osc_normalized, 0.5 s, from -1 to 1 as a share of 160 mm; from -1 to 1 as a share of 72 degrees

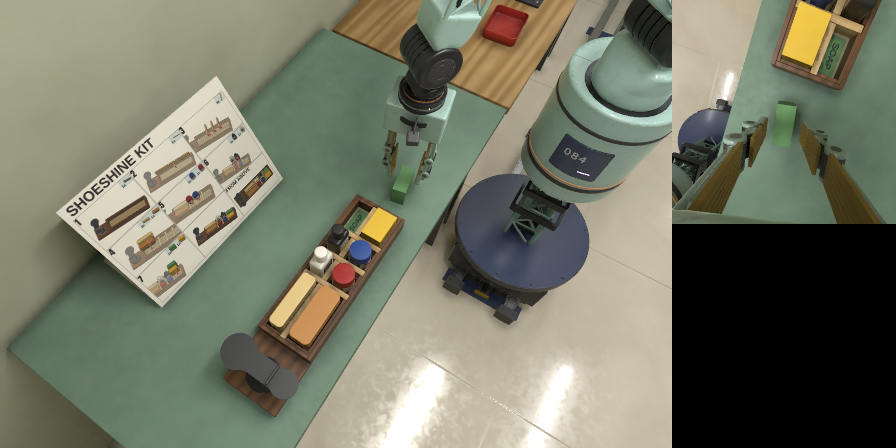R 465 -338 912, -1 0 -100, 21 -98 0, 56. Camera 1091 -119 1814, -40 -27 -88, -55 83 0

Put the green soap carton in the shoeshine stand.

[-0.002, 0.003, -0.122, 0.000, 0.000, 0.000, 0.36]
